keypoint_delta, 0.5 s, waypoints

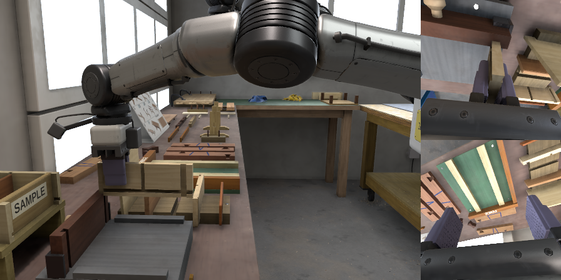R 31 -12 987, 0 100 0, -22 0 -97, 94. L -176 206 652, 3 100 -1, 6 0 100, 11. Base. Camera 330, 0 20 98, 100 0 0

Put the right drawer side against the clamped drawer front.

R500500500 L500518499501500489502500511 B500500500
